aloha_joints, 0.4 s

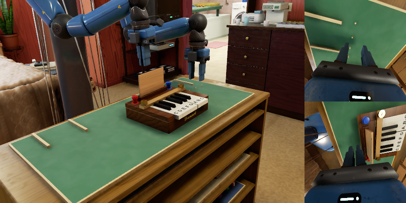R joints -49 30 83 0 -110 116, 433 185 180, 3 4 -100, 92 38 5, 10. L joints 32 8 98 0 -105 -100, 421 429 76, 1 -1 -100, 93 38 0, 40. Torso joints 703. Base. Camera 1330 -206 423, -84 39 -38, 44 90 -5
[0.564, 0.132, 1.704, 0.008, -1.833, -1.743, 0.42, -0.848, 0.528, 1.446, 0.003, -1.919, 2.029, 0.11, 0.703, 0.000, 0.000, 0.000]

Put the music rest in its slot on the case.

[0.564, 0.133, 1.701, 0.008, -1.831, -1.743, 0.42, -0.867, 0.288, 1.642, -0.002, -1.921, 2.053, 0.43, 0.703, 0.000, 0.000, 0.000]
